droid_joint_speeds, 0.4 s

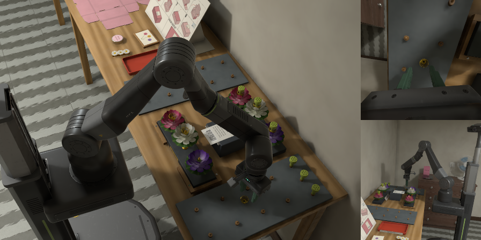R joints 26 49 80 0 51 -45, 519 -292 878, 0 0 -100, -33 94 0, 41. Torso joints 466. Base. Camera 65 -868 2060, 23 61 -76, 94 -34 0

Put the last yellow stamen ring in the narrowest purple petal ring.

[-0.03, -0.02, 0.06, 0.00, -0.04, 0.01, 0.62, 0.000, 0.000, 0.000, 0.000]
